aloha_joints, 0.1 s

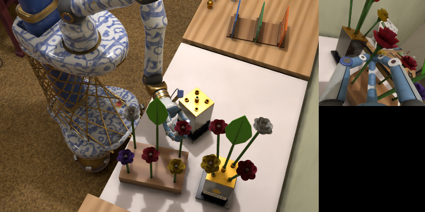R joints -19 56 -23 120 37 -70 100, 640 -147 192, 84 -54 -7, -54 -84 3, 6, tips 0 -14 146, 8 5 146, -8 6 145. Torso joints 507. Base. Camera 901 -631 1239, -31 44 -84, 82 58 0
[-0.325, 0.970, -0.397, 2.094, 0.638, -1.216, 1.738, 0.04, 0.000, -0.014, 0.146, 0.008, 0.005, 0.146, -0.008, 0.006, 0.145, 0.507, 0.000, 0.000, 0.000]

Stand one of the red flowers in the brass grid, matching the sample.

[-0.348, 0.881, -0.410, 2.122, 0.642, -1.181, 1.686, 0.00, 0.000, -0.007, 0.143, 0.006, 0.000, 0.144, -0.006, 0.001, 0.143, 0.507, 0.000, 0.000, 0.000]
